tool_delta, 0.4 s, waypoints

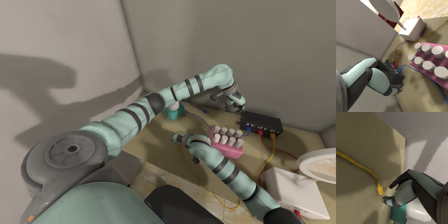R 30 552 321, 17 77 62, -96 0 27, 15, tips 13 20 104, 12 59 106, 6 37 62. L 283 407 372, 7 99 15, -90 0 44, 18, tips 12 -18 105, 13 -61 105, 6 -36 62. Base. Head 35 42. Camera 1385, -5 73 68, 100 6 0

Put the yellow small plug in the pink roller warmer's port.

R514500519t500500500i500499499m500500500 L500500500500500500501t500500500i500500500m500500500 B500500500 E500500
